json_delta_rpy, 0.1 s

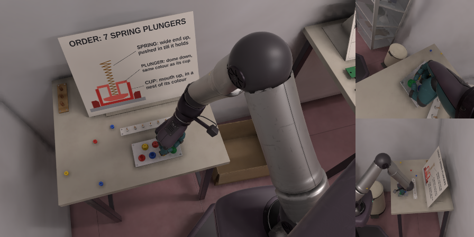R 343 274 21, 0 0 -100, -54 84 0, 1, tips 17 34 106, 19 56 108, 7 44 71, -10 41 62, -22 39 57. Base. Camera -7 271 898, 47 -3 -88, -10 -100 -2

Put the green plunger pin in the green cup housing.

{"arm": {"position": {"x": -0.3, "y": -0.1, "z": -1.6}, "rotation": {"roll": 0.0, "pitch": 0.0, "yaw": 0.5}, "grip": 0.00}}
